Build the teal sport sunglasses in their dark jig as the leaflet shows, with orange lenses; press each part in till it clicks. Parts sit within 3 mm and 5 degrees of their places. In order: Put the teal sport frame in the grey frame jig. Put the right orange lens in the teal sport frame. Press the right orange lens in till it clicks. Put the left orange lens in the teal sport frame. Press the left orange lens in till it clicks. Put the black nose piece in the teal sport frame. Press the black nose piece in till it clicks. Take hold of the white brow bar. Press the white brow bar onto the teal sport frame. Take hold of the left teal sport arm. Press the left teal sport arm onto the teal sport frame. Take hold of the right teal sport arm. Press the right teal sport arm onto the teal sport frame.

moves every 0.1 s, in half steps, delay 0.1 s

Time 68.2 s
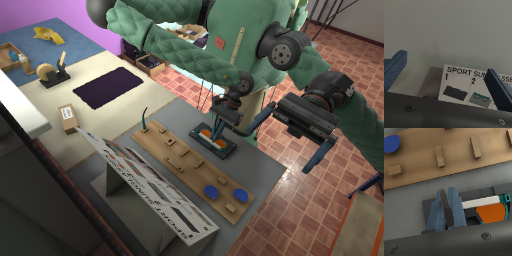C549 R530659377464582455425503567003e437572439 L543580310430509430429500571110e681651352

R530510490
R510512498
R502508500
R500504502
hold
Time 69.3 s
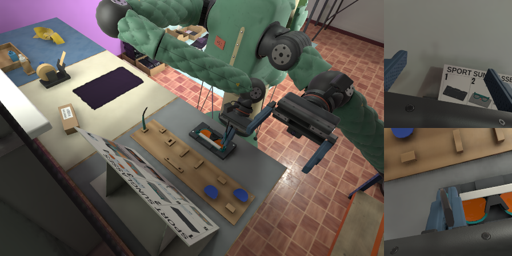C549 R538663374464582455425504566003e444575432 L543580310429509430429500571110e681651352

hold
R500502502
R500504502
R500506502
R500506502
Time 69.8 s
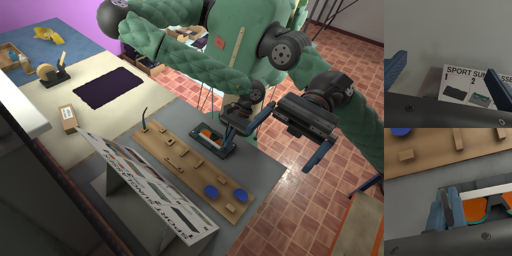C549 R538664374464582455425504566003e445576432 L543580310429509430429500571110e681651352

R500504502
hold
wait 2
R500500502
R500504502498500498500
R500508502
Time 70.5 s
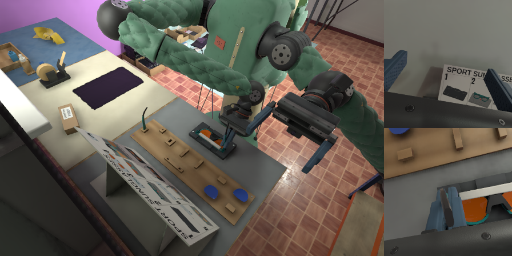C549 R538666374464582455425504566003e445577432 L543580310429509430429500571110e681651352

R500512502e505512495
R500516502e505510495
R500518500500500498500
hold
R500516500
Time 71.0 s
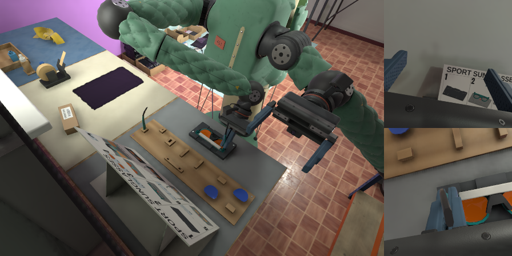C549 R538666374464581454425505566003e445576432 L543580310429509430429500571110e681651352

R500510500502500498500
R500502500502500500500
R500496500
R500492500
hold
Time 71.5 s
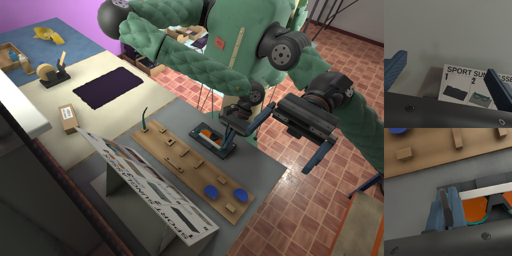C549 R538666374464582456425503567003e445576432 L543580310429509430429500571110e681651352

hold
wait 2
R500498500
R500502500498500500521
hold
hold
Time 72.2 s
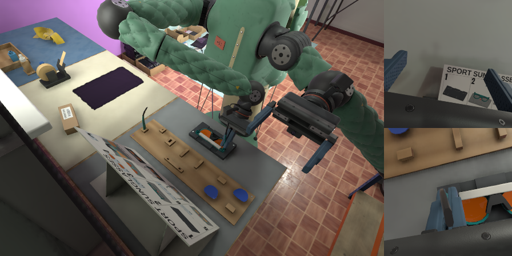C549 R538666374464582455426504567018e445576432 L543580310429509430429500571110e681651352

hold
hold
hold
R508490511
R517484523
R525474536
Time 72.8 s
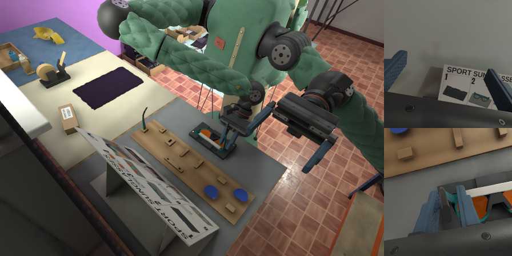C549 R539665375464582455425504566024e445576432 L543580310429509430429500571110e681651352

R521470546
R491474545
R453484541502500502500
R417494540
R400496541502500502500
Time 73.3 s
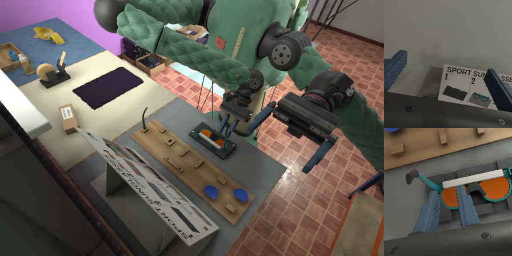C549 R536660385464582455425503566024e442572435 L543580310429509430429500571110e681651352

R392496544502500502500
R392496544504500503500
R392496544
R390494542502502502500
R392496542502502502500
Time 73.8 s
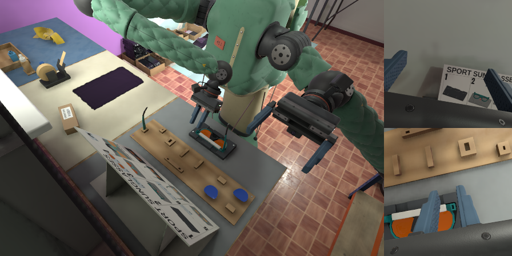C549 R506660396463582457425501566024e416569461 L543580310429509430429500571110e681651352

R392496542502500502500
R392498542502500502500e437494606
R392496542502500502500
R395498536504500503500
R401502527
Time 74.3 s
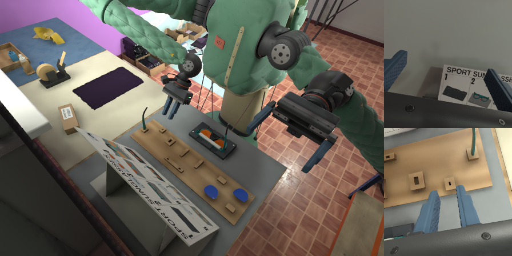C549 R480660405461582458425499566024e402567484 L543580310429509430429500571110e681652352

R418510503
R440516484500502502500
R465516478
R482510485
R493502493
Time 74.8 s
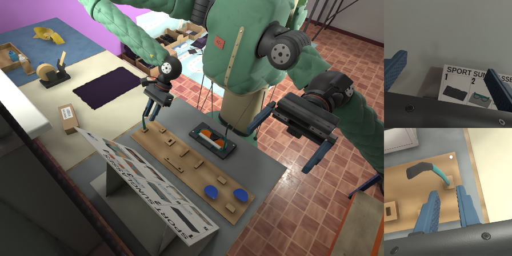C549 R464663404460582459426497567024e395570499 L543580310429509430429500571110e681652353

R496500497
R498498502
hold
hold
hold
R495502495
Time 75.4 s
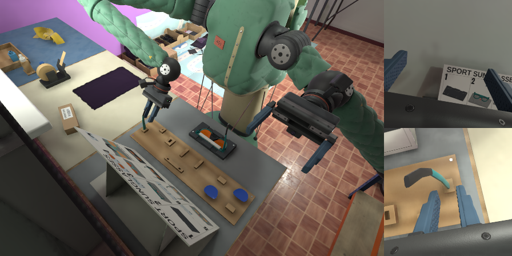C549 R463664403460582459426497567024e394571500 L543580310429509430429500571110e681652353

R490508488
R484514483
R482516483
R486514488
R493508493
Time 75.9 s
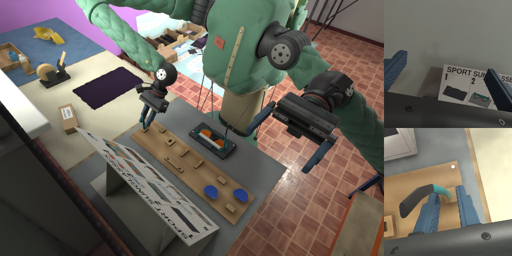C549 R459667399460582459426497567024e394574499 L543580310429509430429500571110e681652353

R496502497
R498498500
hold
R500498502500500500476
hold
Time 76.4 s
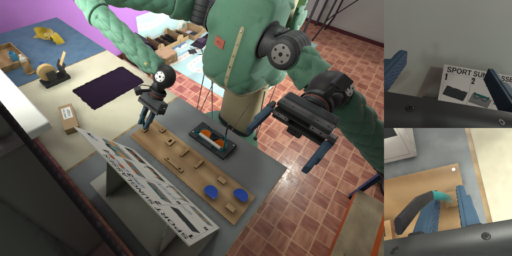C549 R459668398460582459426497567024e394574498 L543580310429509430429500571110e681652353

hold
hold
hold
hold
R500484502
R504470503
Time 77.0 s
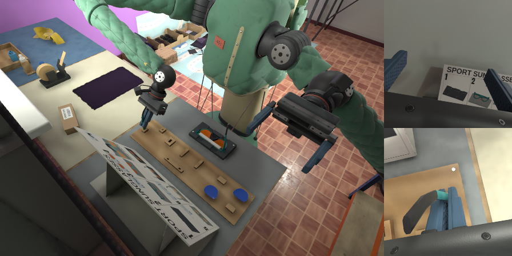C549 R459668398460582459426497567003e394574498 L543580310429509430429500571110e681652353

R516456502e511470494
R534454501
R563464500
R589484498
R606496496
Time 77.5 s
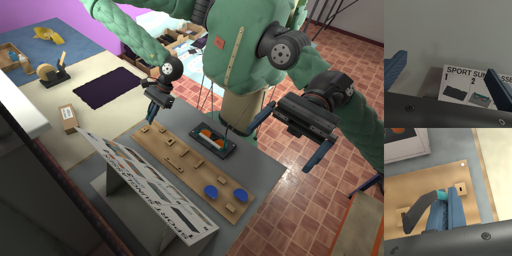C549 R468659398460582459426497567003e397568495 L543580310430509430429500571110e681652353

R610498497
R613496500502500500500
R611498501
R611498499
R606498498500498502500e572500404
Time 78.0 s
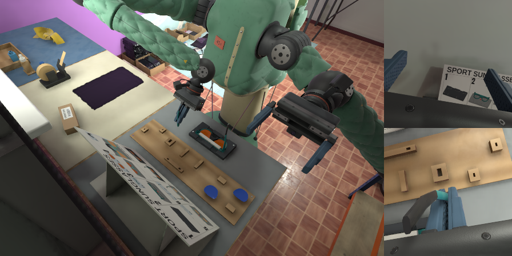C549 R497659397460582460426496567003e411567470 L543580310430509430429500571110e681652352

R585500499e563502423
R563506500e547508443
R534510501
R512512502
R502510502
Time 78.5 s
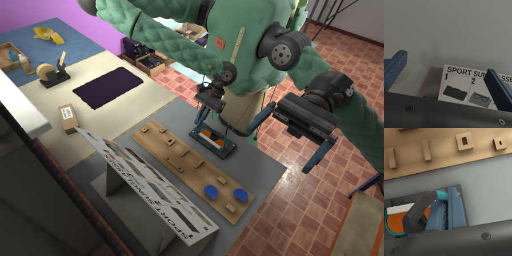C549 R514661396459582459425496566003e425568452 L543580310429509430429500571110e681651352

hold
R500500502
hold
hold
hold
R500502502
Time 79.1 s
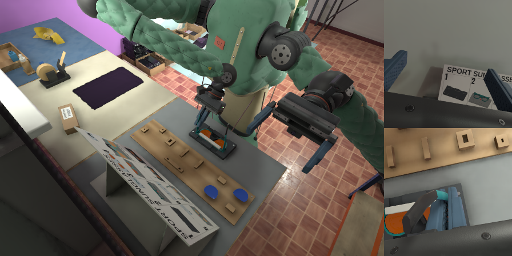C549 R514662396459582459425496566003e425568451 L543580310429509430429500571110e681651352

R500506502
R500506500
R500502502
R500502502
R501502504
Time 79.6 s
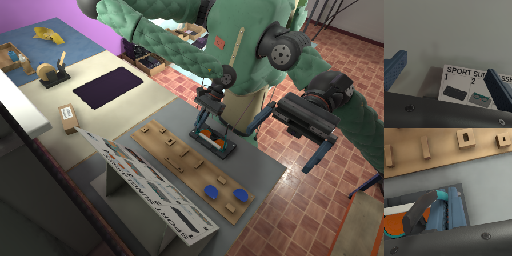C549 R513664396459582459425496566003e425569451 L543580310429509430429500571110e681651352

R502504502
R500506502
hold
hold
hold
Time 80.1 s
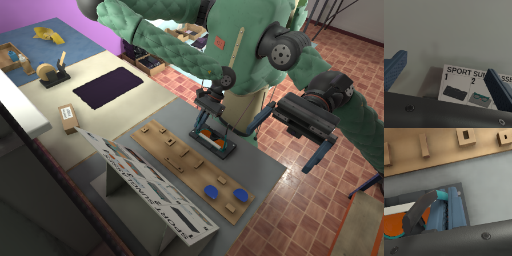C549 R513666396459582459425496566003e425570450 L543580310429509430429500571110e681651352

R502500502
R502504502
R500508502
R500514502502500500500
R500516502
R500518502
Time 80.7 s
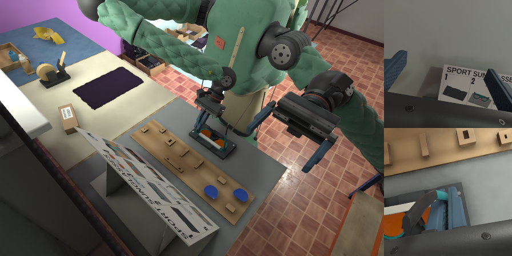C549 R514666396458581459425495566003e426571449 L543580310429508430429501571110e681651352

hold
R500516502
R500510502 L500496502
R500504502501500496500
R500498502
R500492502
hold
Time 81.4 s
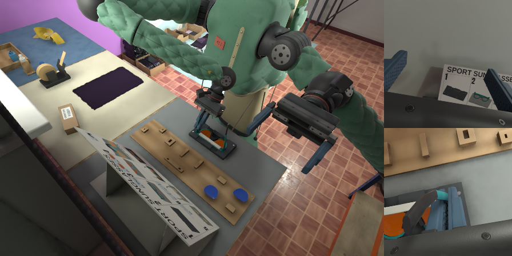C549 R514666396459582459425496566003e425571450 L543580310429509430429500571110e681651352

hold
hold
hold
R499500504
R499504504500500500521
hold
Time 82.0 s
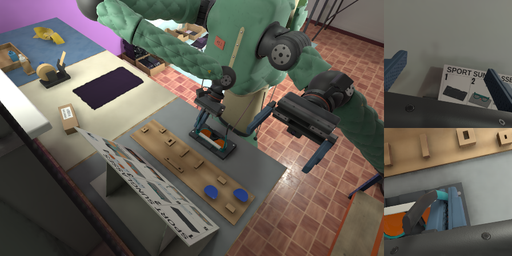C549 R514665396459582460425496566003e425571450 L543580310429509430429500571110e681651352

R502500502
hold
hold
hold
R505492509
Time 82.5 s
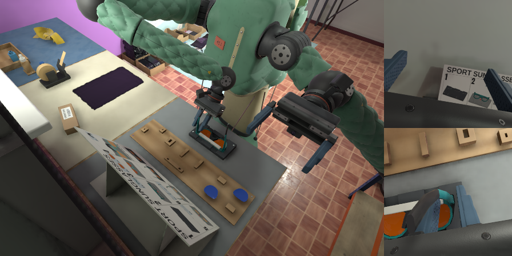C549 R514666396459582460425496566024e425571450 L543580310429509430429500571110e681651352

R513486518
R530474531
R544464539498500500540
R564452532498500500540
R576446520498500500540
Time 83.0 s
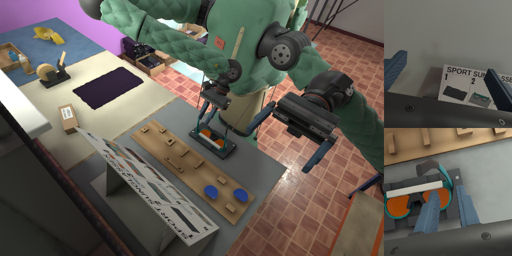C549 R523659403460582459425497566034e430567447 L543580310429509430429500571110e681651352

R580442506496500497535
R577446502494500497500
R561456501
R544468501
R526480500498500500500
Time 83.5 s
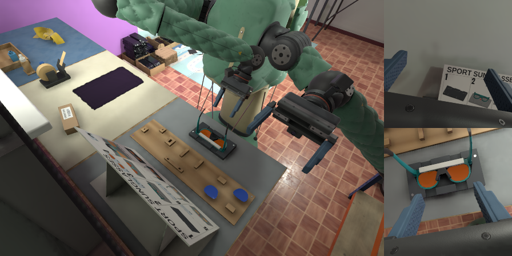C549 R539648403461581457425499567069e442562439 L543580310429509430429500571110e681651352

R516488502
R508492503
R506494503
hold
hold
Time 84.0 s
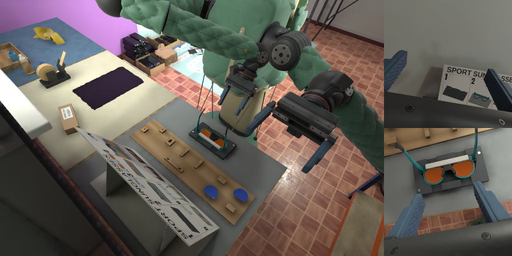C549 R542646403461581456425500566069e445560437 L543580310429509430429500571110e681651352

hold
hold
hold
hold
hold
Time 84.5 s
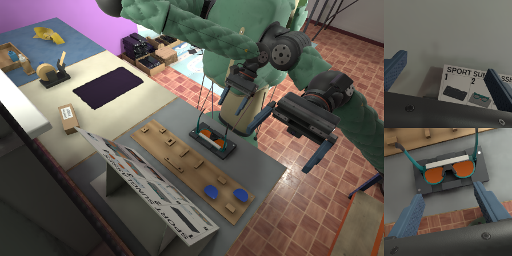C549 R542646403461581456425500566069e445560437 L543580310429509430429500571110e681651352

hold
hold
hold
hold
hold
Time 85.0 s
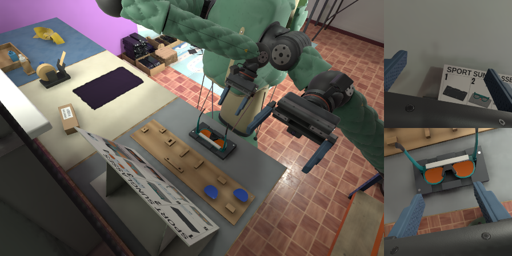C549 R542646403461581456425500566069e445560437 L543580310429509430429500571110e681651352

done
